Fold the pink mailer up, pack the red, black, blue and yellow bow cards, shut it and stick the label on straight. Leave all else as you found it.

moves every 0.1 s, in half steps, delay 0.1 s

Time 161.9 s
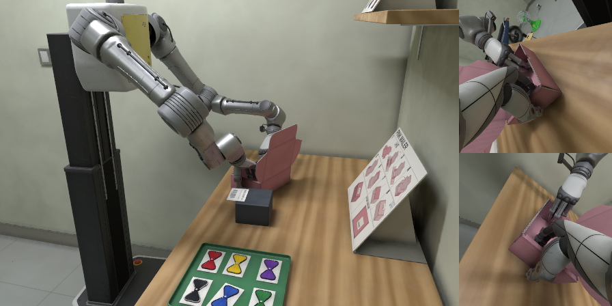C520 R516652564506600496557500582060t513515634i526596635m507587635r489543571e473556477 L546648602527594479563499577019t516464633i525428635m506430634r489456566e474586664

Ri501511499 L504500506482506514500t499486495i499511497m500508497
Ri501508500 L504500506485506513500t498485495i499513496m500510496r500500499
Ri501505501 L503500504489504508500t498484495i499514496
Ri501502501 Lt498483494m499510496r500499499
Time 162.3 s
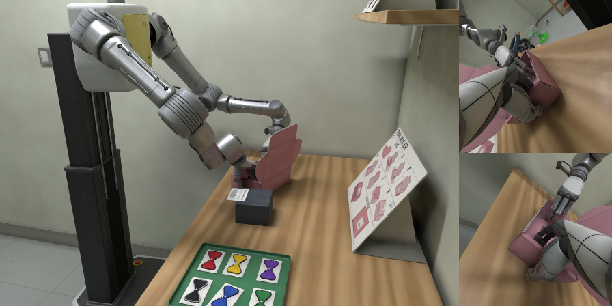C520 R516653564506600496557499582063t513515634i526600635m507587635r490544571e472556477 L546648602518593467566513574017t517462632i526428635m507430634r489456565e478584663

Ri501500500r499500500 Lt498482494i498514496m499511496
Ri500498500 Lt498481493i498515495m499512495
Ri500495500 Lt498480493r500500499
Ri500493501 Lt498479492i498516495m500513494
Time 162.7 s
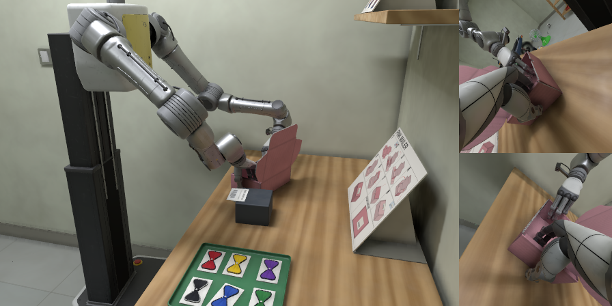C520 R516653565507600496558499582062t513515634i526599635m507587635r489544571e472557477 L546648602517593467566514574016t517462632i526429635m506431634r489455564e478584663

Ri500491501 Lt498478491
Ri500489501 Lt498477491i498515495m500513494
Ri500488501 Lt498477491m499512495r500500499
Ri500486501 Lt498476490i498512496m499511495
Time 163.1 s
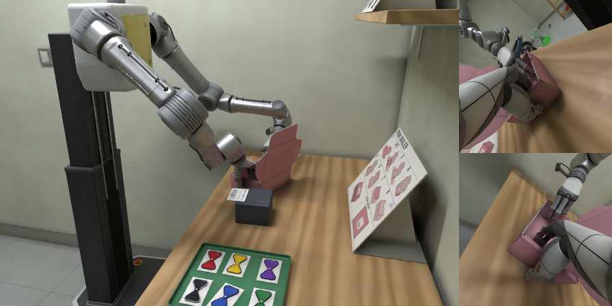C520 R517653565507600496558499582061t513515634i526597635m507587635r489544571e472557477 L547648603517593467566514574008t517459632i526435634m507435633r489455563e478584663

Ri500485501 Lt498476489i498510497m499511495r500499499
Ri499484500 Lt498475489i498510497
Ri499482500 Lt498474488i498511496m499512495
Ri499481500 Lt498472487i498512496m499513494
Ri499480499 Lt499470486i498513495m499514493r500500499
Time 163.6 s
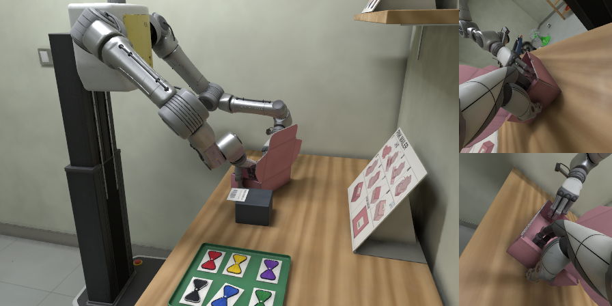C520 R517652566507600496558499582060t513515634i526594635m507587635r489544571e472557477 L547648603517593466566514573004t517458632i525438634m506437633r489454562e478584663

Ri499478499 Lt499469485i498514495m499515493
Ri499477499 Lt499468484m499515492
Ri499477498 Lt499468484i497515494m499517491
Rt500505500i499492500m500497500 L498502499502500501500t498471485i496514494m500515492
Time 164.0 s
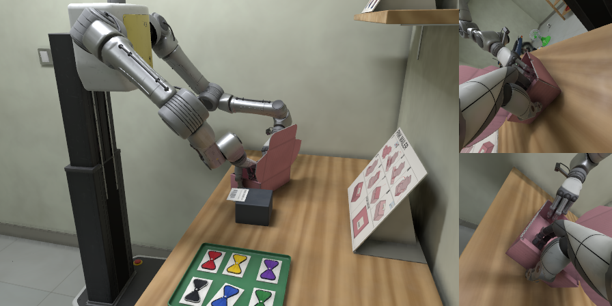C520 R517652566507600496558499581057t513514634i526588635m507587635r489544571e472557477 L546648603517593466566514573003t518457632i526437634m505437633r489454561e478584663

Rt501513499m500494499r500500497 L499504497512496499500t496477490i497511496m501512494r500499499
Rt501516498i500499501m500491499 L499508497521494497500t494482493i498509497m502510495
Rt500510498i500500501m500496499r500500497 L499514497526492497500t493486494i499507497m500508496
Rt500507499i500498501m500498500r500500497 L501524498522494499500t493487495i499506498m500507497
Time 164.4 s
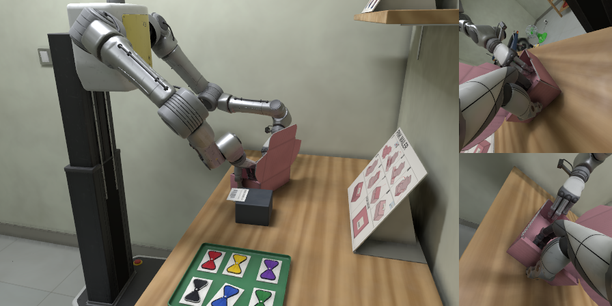C520 R516652565507600496558500581046t514520634i525587635m507579634r489544568e472556477 L546649602519596478564504576004t517457632i525437634m507437633r489453560e478584663

Rt500504499i500498500r500500497 L501530498514496502500t493488496i500505499m500506498
Rt500503500i501498501m500501501r500500497 L502532501t493489496i500504499
Rt500502500i501499501r500501498 L501534503t501487496i499505498m499503500
Rt500501500m500502500r500501500 L502534505t501488496m499502500
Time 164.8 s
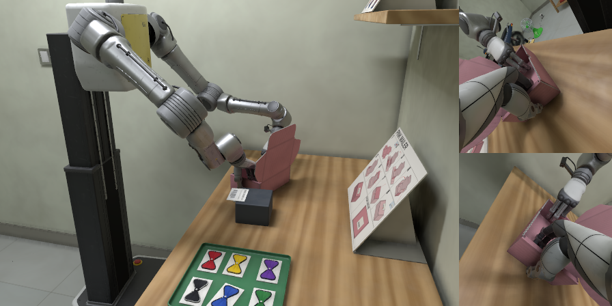C520 R516652565507600496558500581047t514520634i525587635m507579635r489544565e472556477 L546650602520596483563500577005t517459633i526438634m507438633r489453559e478584661

Rr500500502 L502534505t501488496i499504499
Ri501500501 Lt501488496
Rt500501500r500500502 Lt501488496
Rt499500500r500500502 Lt501489497
Lt501489497i499503499
Rt500501500i501499501r500499502 Lt501489497
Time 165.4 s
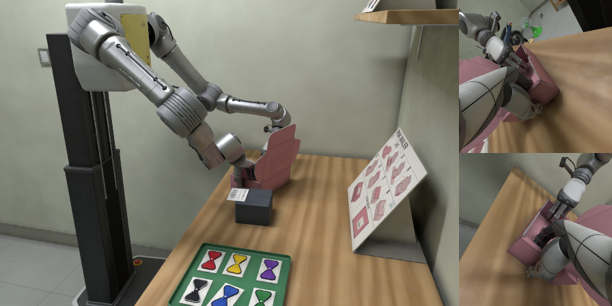C520 R516652565507600495558500581049t513519634i525587635m507581635r489544569e472556477 L546650602521596483564499577005t517459633i525438634m506438633r489453558e478584661

L502532505t501489496
L500528504t501489496
L499522502t501491497m500501500
L496516498t500497499i500501500r500500501
Ri501500501 L495510497t500501500i500499500m500499500r500500501
L495504497r500500501
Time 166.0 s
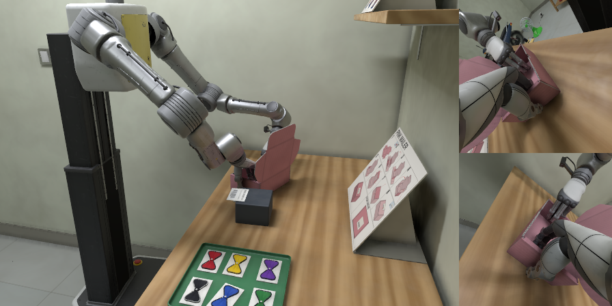C520 R516652565506600496558500582049t513518634i525586634m507581635r489543569e472556477 L546650602520597484563500578007t517461633i525438634m506438633r489453558e478585661

R494522493 L496496498501500503500t500499500
R494508493 L498484499
R494486493e525468507 L498472499t500499499i500498500m500498500
R494450495e534442498 L498446499t500503499i500495500m500495500
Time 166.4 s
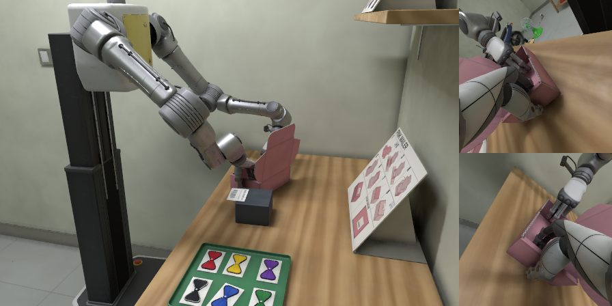C520 R516652565505600495558501581049t513519634i525587635m507581635r489543569e474554477 L546649602519597485563500578010t516463634i525437634m506437633r489453559e478585663

R495412497t500498500i500497500m500504501r500500502 L496422500t500503500i500498501m500498501r500502503
R490392493t499495500i500499500m500506501 L496410500t499505500i500496500m500496501r500502504e507490512
R486390487i500501500m500505500 L496412500t499508501i501493501m500492502r500501506
R489426490 L498442499i501493500r500501506
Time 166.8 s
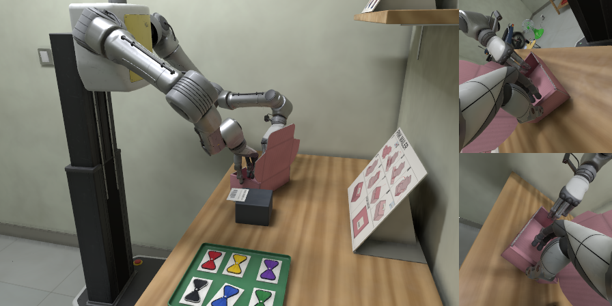C520 R515635563505600492558503581053t513516634i526585635m507586636r489543571e479538471 L546633602519597484563500578019t516467633i525432635m506432634r489455562e478583667

R494470495t500499500i500501500 L500476500t499505501i500495501r500501506
R498498499 Li500498500r500501505
hold
hold
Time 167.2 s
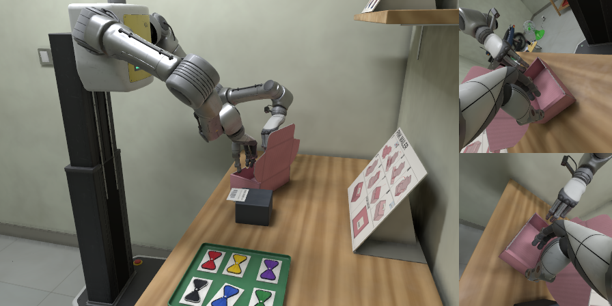C520 R515628562505600492558504581056t513515634i526587635m507587635r489543571e479534470 L546628602519597484563500578031t515473635i525426635m506426635r489456570e479582667

Lr500500501
hold
L496500498
L496500498
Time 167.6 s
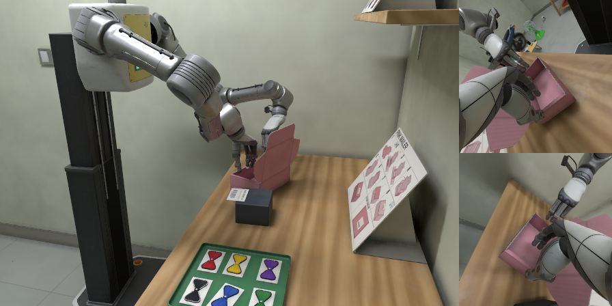C520 R514628562505600492558504581056t513515634i526587635m507587635r489543571e479534470 L546628602519597484563500578032t515473635i526426635m506426635r489456571e479582667

hold
hold
B497501499
B486506495
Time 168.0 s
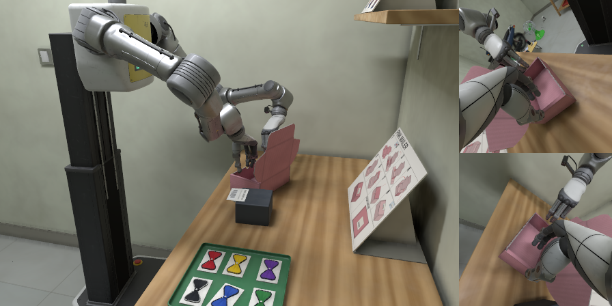C520 R514629562505600492558504581056t513515634i526587635m507587635r489543571e479534471 L546628601519597484563500578032t515473635i526426635m506425635r489456571e478582667

R496498500 B473512490
B465516487
B468514489
B481508494
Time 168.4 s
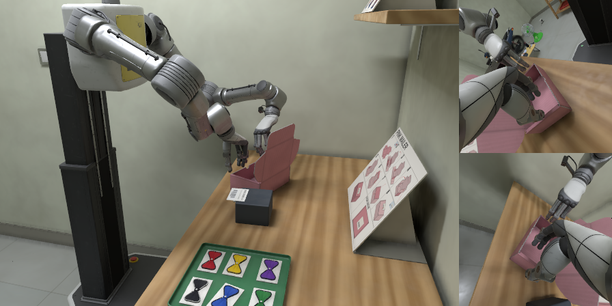C520 R501628566505600492560504580056t513515634i526587635m507587635r489543571e464535475 L534628604519597484565500576032t515473635i526426635m506425635r489456571e469583672

hold
hold
hold
hold
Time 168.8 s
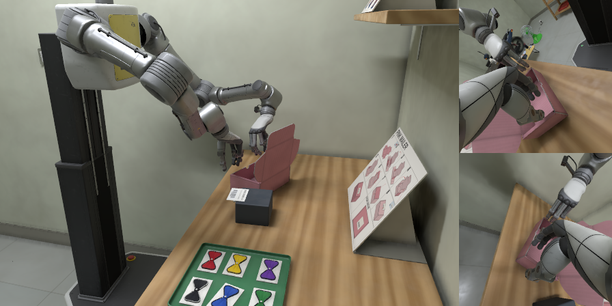C520 R503629566504600492561504579056t513515634i526587635m507587635r489543571e463534476 L535629604518597484566500575032t515473635i526426635m506425635r489456571e469582672

hold
hold
hold
hold
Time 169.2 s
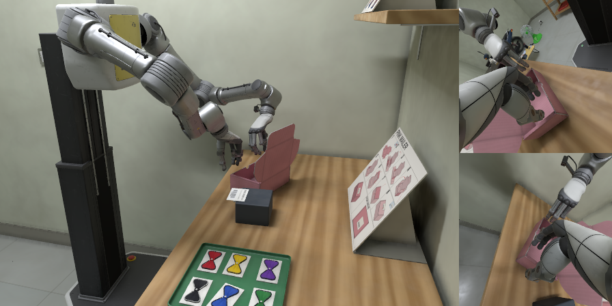C520 R500628567505600492561504579056t513515634i526587635m507587635r489543571e463535476 L533628605519597484566500575032t515473635i526426635m506425635r489456571e469582672

hold
hold
Re495508497
Re475538488
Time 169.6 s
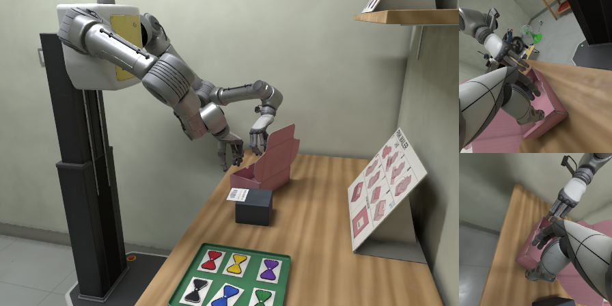C520 R501629566504600492561504579056t513515634i526587635m507587635r489543571e463535476 L534628604518597484566500575032t515473635i526426635m506425635r489456571e469582672

Re455566483
Re443584484
Re439588494
Re436594501
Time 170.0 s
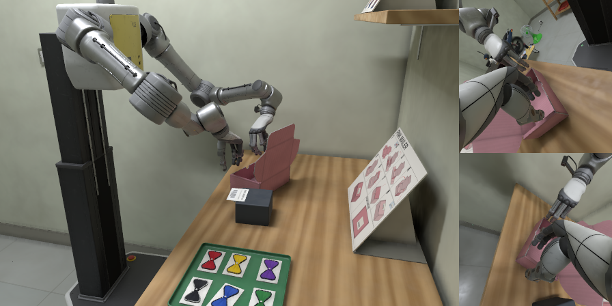C520 R501628566504600492561504579056t513515634i526587635m507587635r489543571e452550472 L534628604518597484566500575032t515473635i526426635m506425635r489456571e469582672

Re432596512
R496498503e430598522
Re428598537
Re426600549
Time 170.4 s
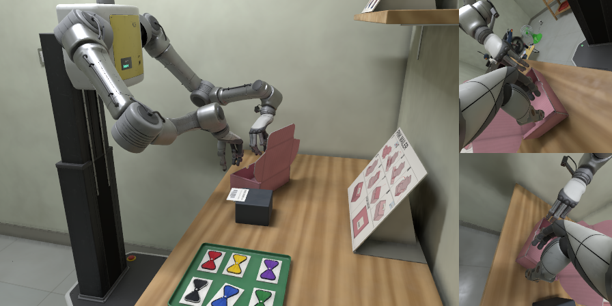C520 R501628566504600492561504579056t513515634i526587635m507587635r489543571e438570476 L534628605518597484566500575032t515473635i526426635m506425635r489456571e469582672

Re427596561
Re428592574
Re444570569
R497500501
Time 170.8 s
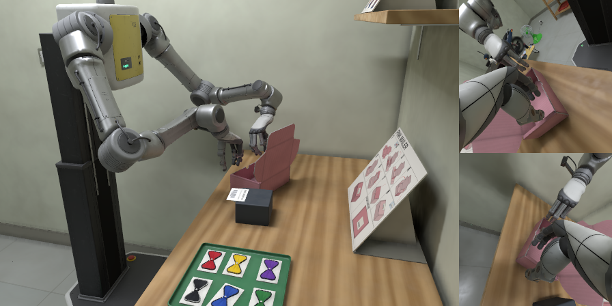C520 R501628566504600492561504579056t513515634i526587635m507587635r489543571e423587489 L534628605518597484566500575032t515473635i526426635m506425635r489456571e469582672

hold
hold
hold
hold
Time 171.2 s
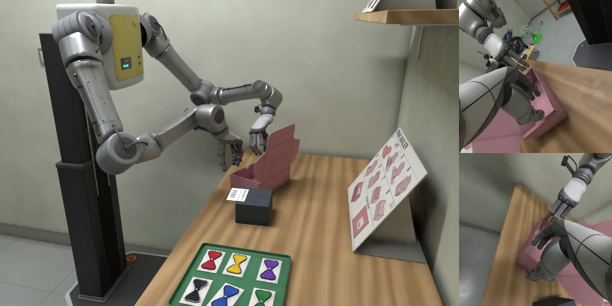C520 R501629566504600492561504579056t513515634i526587635m507587635r489543571e422588490 L534628604518597484566500575032t515473635i526426635m506425635r489456571e469582672

Le497508483
Le489518466
Le487520461
hold
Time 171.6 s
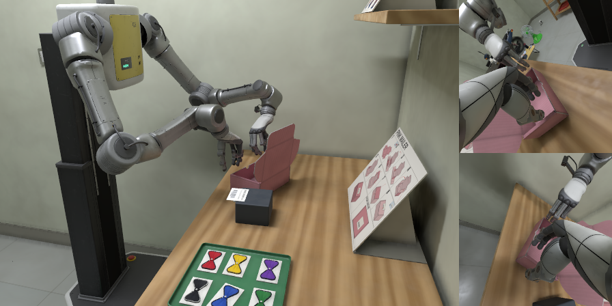C520 R501628566504600492561504579056t513515634i526587635m507587635r489543571e422589490 L534628605518597483566500575032t515473635i526426635m506425635r489456571e467585668

hold
hold
hold
Lt499504500i499495501m500503498
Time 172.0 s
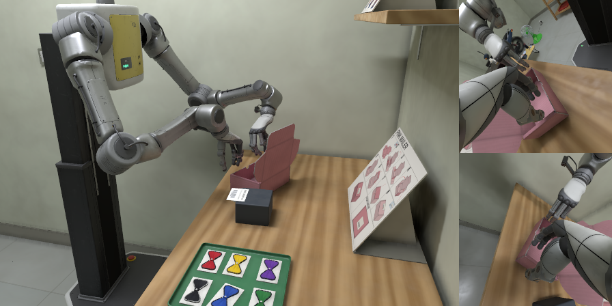C520 R501628566504600492561504579056t513515634i526587635m507587635r489543571e422589490 L534628605518597484566500575032t515473635i526426635m506425635r489456571e467586667

Lt498514502i498483503m499516487
Lt496526501i496471501m499523470
Lt495530498i495471498m500522454
Lt497522496i494481496
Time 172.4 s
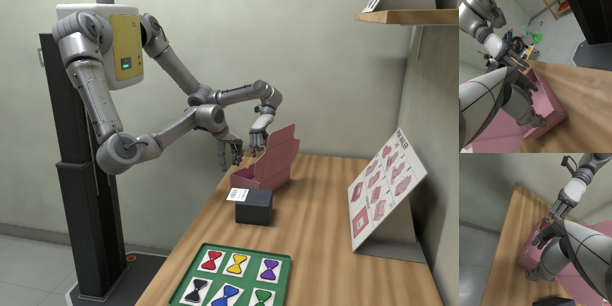C520 R501628566504600492561504579056t513515634i526587635m507587635r489543571e422588490 L534628605518597484566500575059t510498636i521396637m505451601r489456571e467586667

Lt498512497i495492497m501503482
Lm501501494
Lm501499495
hold
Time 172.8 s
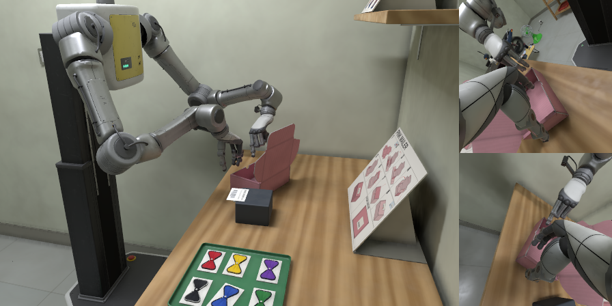C520 R501628566504600492561504579056t513515634i526587635m507587635r489543571e422588490 L534628605518597484566500575071t509510633i517393636m507454582r489456571e467586667

Rt499498500i499503501m500496499
Rt499491501i497511502m499479489
Rt497482501i494518501m499464468
Rt497480499i494517499m500468458
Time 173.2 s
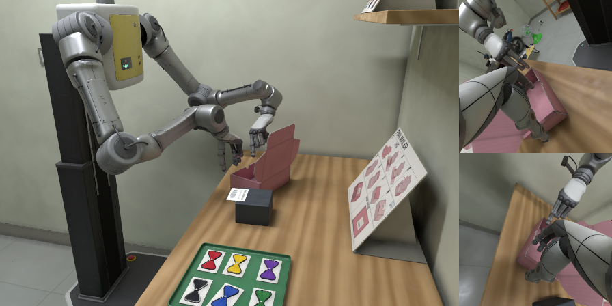C520 R501628566504600492561504579060t511505635i522600637m505562620r489543571e422589490 L534628605518597484566500575072t509511633i517393636m507453580r489456571e467586667

Rt498485498i494512497m501484462
Rm501497479
Rm500500491
Rm500500497
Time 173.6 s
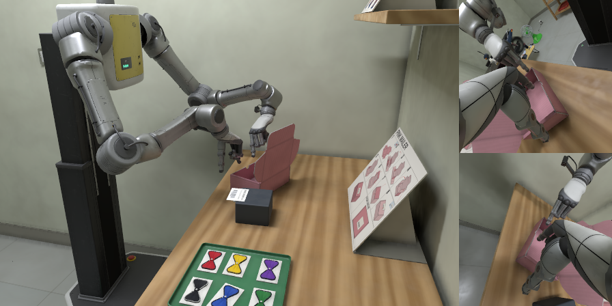C520 R501628566504600492561504579073t509490633i516611635m507547582r489543571e422589490 L534628605518597484566500575072t509511633i517393636m507453580r489456571e467586667

R498498495500502500500t500502501i500499501 L498498499500498500500t501497501i500498499
R492502461500512500500 L506496501500488504500
R486504421503524499500t501503501 L516492503499474511500t501496501
R482506397503530499500t501503500i500497500 L522490504498466514500
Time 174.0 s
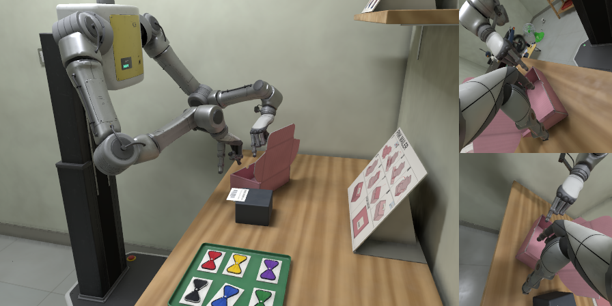C520 R500629559504600492567503574070t509492634i516610635m506547581r489543571e417589487 L536628605516598485559503581067t509507634i517395636m507453580r489456571e467586666

R482502392503534499500i500496501e429500462 L521490503498462514500t500494501i500501500m500500499r500500499
R485496391503534499500t501503500i500496501e434496467 L522490504500462513500t500498500i499497499m499500500r500501500
R486490394503534499500t500503501i500494501m500500499e441492466 L523490507500464513500t501497500i500498499
R490482394502532501500t500515502i500483502m500500497r500500498e450486466 L524492505499464513500t501497499i500496498m500500501r500500501
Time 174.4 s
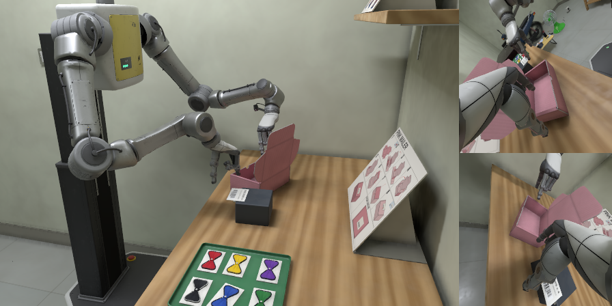C520 R497629537503600494583501556063t510496634i517604636m506547580r489543571e402588478 L540626606509599488535508593062t510503634i516397637m506453580r489457571e467586665

R494480395502532501500t500502500i499500500m500500499r501500500e457484469 L522492504498464514500i500499499
R496486395500534500500t500499499i500502499m500500501r500500501 L522492504498464514500t501496500i500501498
R493498393500534500500t500497498i500504498r500500501 L523492507500464513500t501495500i500502498
R490508394503532499500t500501499 L522492510500464513500i500494499
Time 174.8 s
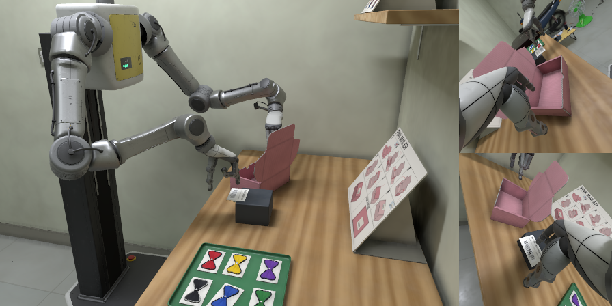C520 R496626515501600495594501535057t510500634i516600636m506547580r489543571e393585473 L545625607502599488509511599055t511498634i517401636m507453580r489457572e468586663

R487514395503532499500t501503500i500497500 L520490509499462513500t501489500i500500501m500500498r500500498e499506484
R487520397501534498500t501505500i500494500 L520492509499462513500t501498500i500504499m500500499r500500499
R487522397500534500500t501505500i500495499 L520494509499464513500t501497498i500506499m500500501
R486526398500534500500t501505499i500495497 L520494514500464513500t501498496i500501498m500500501r500500501
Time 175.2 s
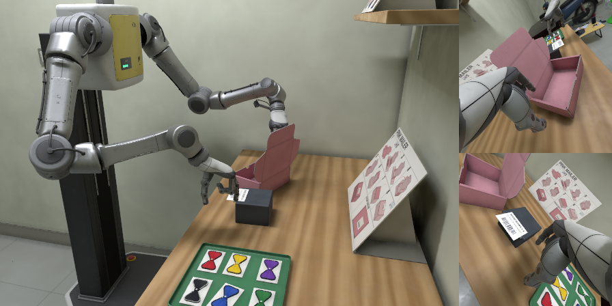C520 R494630493500600497599500513049t511505634i516594635m506547580r489543571e384583470 L549624609495599487482512598047t512491633i517403636m507453580r489457571e467587660

R486528398502534501500t501505497i500495495 L517494515499464515500t501496495i500503498
R483528399503532499500t501505495i500495495 L517496517499464513500t501496495i500507495
R484528398501532498500t501504495i500496495 L516496518499464513500t501496496i500509493
R483530399500534500500t501504495i500497496 L515496520500464513500t501496496i500505495
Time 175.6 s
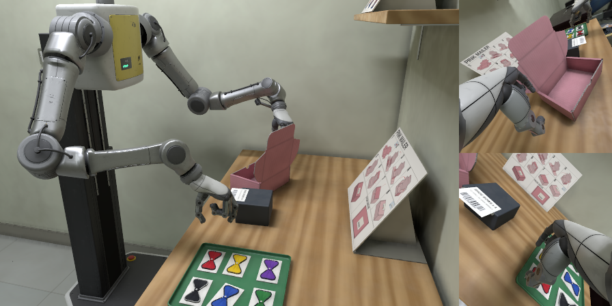C520 R491636472500600500599500490039t513512629i516587629m506547580r489543571e378583470 L553623612489598484457510590038t513486627i517411631m507453580r489457571e466587659

R485528405500532500500t500507499i500495499m500500499 L514496522499464515500t501496496i500504495
R488518437500522500500t501512499i501489498m500500497r500500497 L513498524498464514500t501497497i500504495
R494506475t500501498i500501499m501500500r500501500 L513500524499464513500i500505496
Rt499501499i500499499m501500500r500500499 L513498524500464513500t500499499i500505498
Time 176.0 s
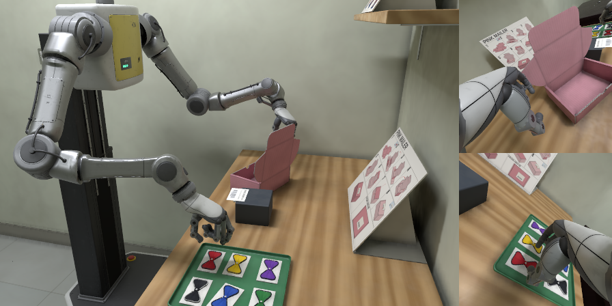C520 R489640458500600501597500474026t514521626i517580626m507547579r489544570e377583471 L556623616483596479434504575031t514482623i517417624m507453580r489457571e465588658

Rt499494499i499506500m500500502r500500502 L511498523500466513500t500499499i500504499
Rt500497499 L507498514500476509500t500498500
Rt500498499r500500501 L501498507t500497500
Lt500498500i501503499r500500499
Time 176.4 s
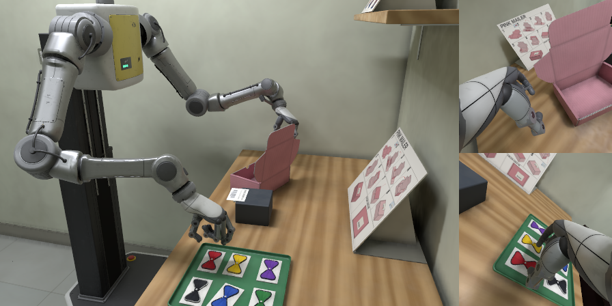C520 R489640458500600500597500474034t514516625i516585626m507547580r489544572e377584471 L558623618480595476422499563027t515480622i517421623m507453580r489457571e464589657

Lt500501500i500501500r499500500
Lt500501500r500500501
L499498502t500499500i499499501r500500501
Li500499500
R500496504 L501498503
Lt500499500
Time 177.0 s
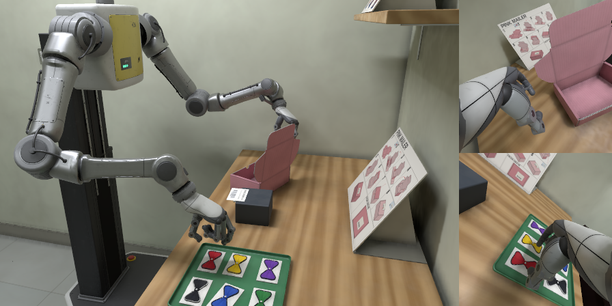C520 R489640458500600500597500474034t514516625i516585626m507547580r489544572e377584471 L558623618480595476422499563026t515479622i517421624m507453580r489457572e465589657

hold
hold
R497522496
R496548494
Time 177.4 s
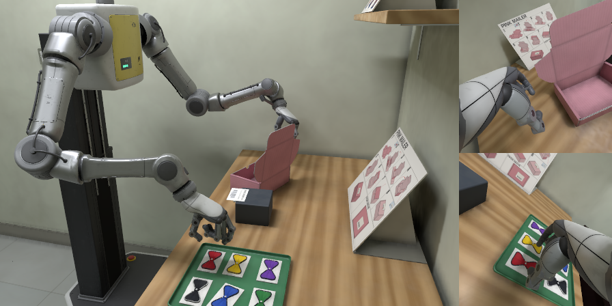C520 R490640459500600500597500474034t514516625i516585626m507547580r489544572e378584472 L558623619480595476422500563025t515478622i517421623m507453580r489457572e465589657

R496562494
R498558499
R499546502
R499528502
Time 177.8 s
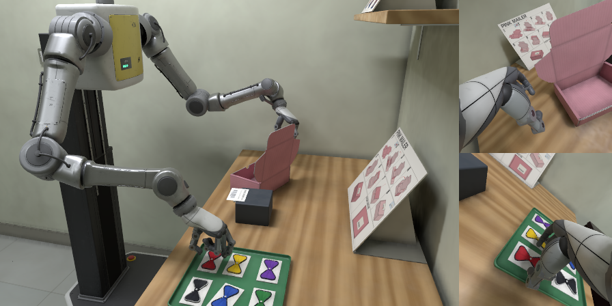C520 R489652457499600500597501474034t514516625i516585626m507547580r489544572e379587475 L558623619480595477422500563025t515478622i517421623m507453580r489457572e465589657

R499510502
hold
Rt500502498i500498498
Rt501506498i501494498
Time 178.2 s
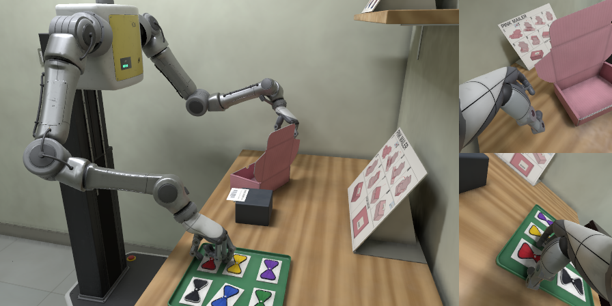C520 R490654457500600500597500474034t514516625i516585626m507547580r489544572e380587476 L558623619480595476422500563025t515478622i517421623m507453580r489457572e465589657

Rt501508498i501491498
Rt502508499i501495500
Rt499500501i500497499
Rt500503501i501494498m500500497r500500498
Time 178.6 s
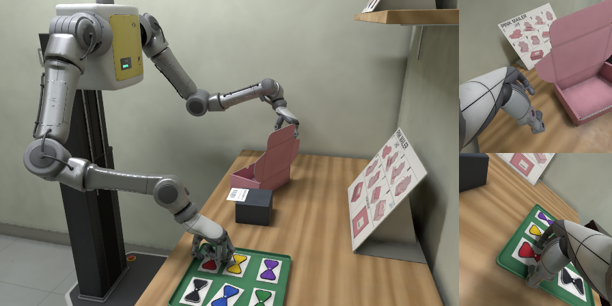C520 R490655457500600500597500474028t515520623i517581624m507547580r489544572e380588476 L558623619480595476422500563025t515478622i517421623m507453580r489457572e465589657

Rr500500497
R497494501t500505499i501494499m500500496r500500497
R497480501t500505499m500500497r500500497
R497448501t500506499m500500497r500500497
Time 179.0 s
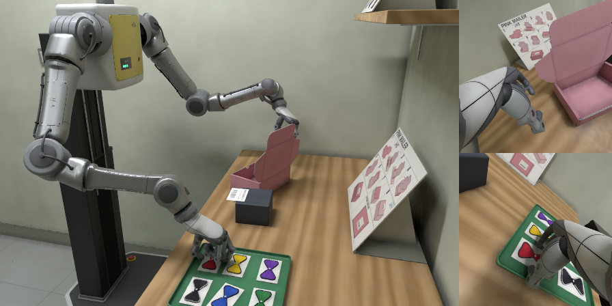C520 R490654457500600500597501474028t514519624i517580623m507547576r489544568e379587475 L558623619480595476422500563025t515478622i517421623m507453580r489457572e465589657

R498420508500498500500t501507498i501493498m500500497r500501497
R502422543500490500500
R507438580500480500500t501509498i501491498m500501497r500501498
R508450601500476500500
